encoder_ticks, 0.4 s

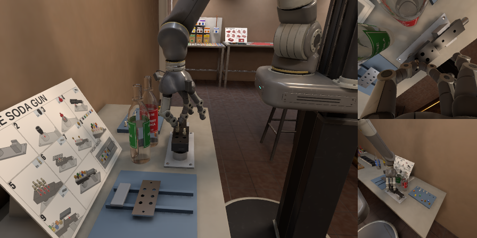R joints -49 26 -28 128 7 38 127, 427 146 134, -3 -7 -100, -61 -79 8, 1, tips 0 -12 175, 30 95 176, 0 12 177, -30 94 176. Torso joints 761. Base. Camera 298 879 451, 15 -91 -39, -98 -17 2
1495,2343,1733,3508,2124,2482,3490,1,0,-12,175,30,95,176,0,12,177,-30,94,176,761,0,0,2048

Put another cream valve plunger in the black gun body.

1516,2361,1747,3497,2139,2487,3468,0,0,2,168,30,95,176,0,-11,165,-30,94,176,761,0,0,2048
